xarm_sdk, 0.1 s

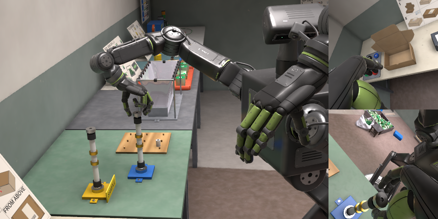R 409 -325 248, -1 0 -100, -100 7 1, 40, tips 15 19 124, 24 74 125, 6 74 125, -10 40 66, -21 39 59. L 328 462 456, 0 0 -100, -100 0 0, 96, tips 15 12 123, 21 -106 124, 4 -106 125, -13 -107 122, -28 -104 102. Base. Camera 657 1010 757, -24 -91 -35, -96 27 -5
right.set_servo_cartesian([409.3, -325.0, 248.0, 179.2, 0.0, -93.8])
right.set_gripper_position(351)
right.move_thumb(15.1, 19.4, 124.4)
right.move_index(24.3, 74.2, 125.1)
right.move_middle(5.9, 74.0, 125.3)
right.move_ring(-9.8, 40.1, 65.8)
right.move_little(-21.5, 38.8, 59.5)
left.set_servo_cartesian([327.8, 461.5, 456.3, 179.9, -0.1, -90.0])
left.set_gripper_position(850)
left.move_thumb(15.0, 12.0, 123.1)
left.move_index(21.1, -105.7, 124.2)
left.move_middle(4.0, -106.2, 125.3)
left.move_ring(-12.6, -106.9, 121.5)
left.move_little(-28.2, -104.4, 102.2)
base.move(0.0, 0.0, 0.0)

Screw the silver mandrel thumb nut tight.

right.set_servo_cartesian([410.2, -324.3, 247.3, 179.6, 0.2, -94.8])
right.set_gripper_position(298)
right.move_thumb(15.1, 24.4, 124.4)
right.move_index(23.3, 70.2, 125.1)
right.move_middle(5.9, 69.0, 125.3)
right.move_ring(-9.9, 40.1, 66.4)
right.move_little(-21.3, 38.8, 59.6)
left.set_servo_cartesian([327.8, 461.3, 456.5, 179.9, 0.0, -90.0])
